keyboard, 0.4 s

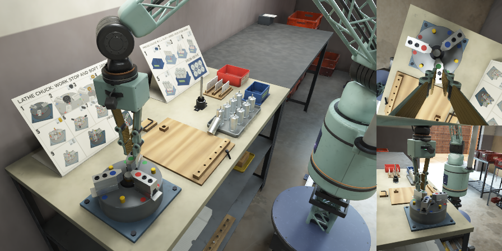R -171 543 639, 0 100 0, -94 1 33, 18. Base. Camera 701, 0 58 81, 100 -1 0

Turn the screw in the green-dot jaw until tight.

> f2 q24
